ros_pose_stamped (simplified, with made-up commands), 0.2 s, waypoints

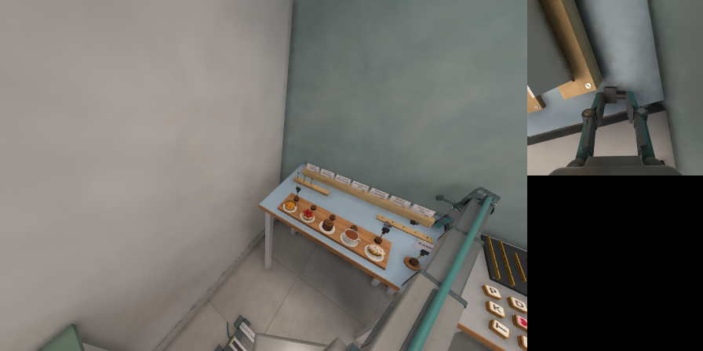R 729 -669 20, 12 12 -98, 70 -72 0, 33. Base. Camera 41 181 794, 78 10 -62, 13 -99 0
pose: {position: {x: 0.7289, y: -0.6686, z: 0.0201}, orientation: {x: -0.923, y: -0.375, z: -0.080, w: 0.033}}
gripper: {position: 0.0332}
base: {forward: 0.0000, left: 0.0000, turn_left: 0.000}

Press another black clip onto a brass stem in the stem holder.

pose: {position: {x: 0.7289, y: -0.6685, z: 0.0584}, orientation: {x: -0.923, y: -0.375, z: -0.080, w: 0.033}}
gripper: {position: 0.0260}
base: {forward: 0.0000, left: 0.0003, turn_left: 0.001}
